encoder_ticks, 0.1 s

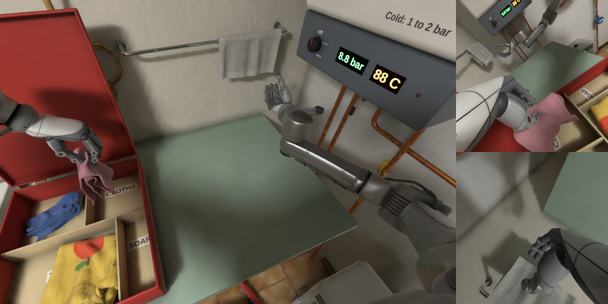R joints 30 45 -38 91 -29 -37 -96, 802 -337 268, 85 -2 53, 53 -1 -85, 49, tips 13 18 134, 25 84 135, 7 83 135, -11 84 131. L joints 78 81 -79 112 120 -50 -43, 583 284 221, 0 2 -100, -20 98 2, 6, tips 18 -44 132, 25 -66 135, 6 -66 135, -11 -62 132. Torso joints 797. Base. Head -12 46. Camera 135 -16 646, 68 -14 -72, -20 -98 0
2390,2556,1621,3083,1722,1630,951,49,13,18,134,25,84,135,7,83,135,-11,84,131,2931,2967,1149,3319,3416,1482,1559,6,18,-44,132,25,-66,135,6,-66,135,-11,-62,132,797,0,0,2048,1916,2570

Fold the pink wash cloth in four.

2391,2556,1621,3083,1722,1629,951,49,13,18,134,25,84,135,7,83,135,-11,84,131,2905,3002,1161,3303,3437,1451,1506,0,20,-63,124,23,-52,130,6,-59,132,-11,-61,131,797,0,0,2048,1916,2570
